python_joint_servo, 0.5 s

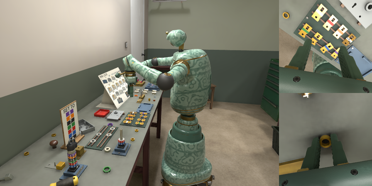R joints 93 36 -98 63 -116 89 3, 618 -294 23, 1 1 -100, 3 100 1, 20. L joints 72 82 -46 120 144 -133 116, 391 399 198, -1 -1 -100, 48 -88 1, 50. Torso joints 266. Base. Camera 68 1474 558, 23 -93 -30, -97 -24 0
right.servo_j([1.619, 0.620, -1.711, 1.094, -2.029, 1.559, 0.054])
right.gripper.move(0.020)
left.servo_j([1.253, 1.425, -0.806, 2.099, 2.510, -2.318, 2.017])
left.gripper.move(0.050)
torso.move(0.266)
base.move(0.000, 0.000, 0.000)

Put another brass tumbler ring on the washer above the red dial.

right.servo_j([1.864, 0.662, -1.740, 1.185, -2.016, 1.804, -0.021])
right.gripper.move(0.000)
